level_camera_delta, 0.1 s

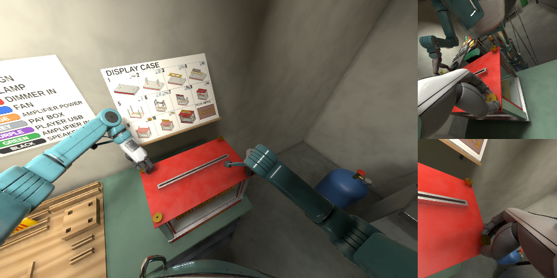R 156 514 344, 0 100 0, 32 0 95, 20, tips 6 28 123, 22 62 124, 4 64 126. L -266 512 348, 1 100 0, -86 1 50, 19, tips 24 -31 124, 20 -67 125, 3 -62 124. Base. Head 0 45. Camera 804, 0 70 71, 100 0 0

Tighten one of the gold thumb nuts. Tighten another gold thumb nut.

R502500500500503500485t517528490i498487495m500487495 L500500498500503501485t489476491i501521493m501505498 B500500500 E501500
